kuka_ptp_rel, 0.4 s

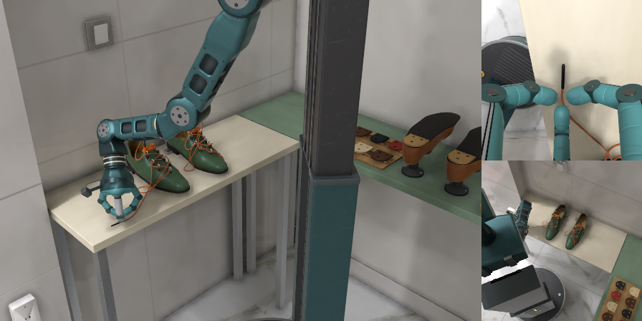R joints 26 21 52 33 -97 54, 428 -103 19, 0 0 -100, 12 -99 0, 13, tips 0 -15 136, 13 8 137, -13 7 136. Torso joints 829. Base. Camera 149 1215 934, -4 -87 -49, -100 5 -1

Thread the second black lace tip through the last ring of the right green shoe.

PTP_REL {A1 0.06, A2 2.17, A3 -7.70, A4 0.06, A5 4.99, A6 -2.42}
GRIP(13.2)
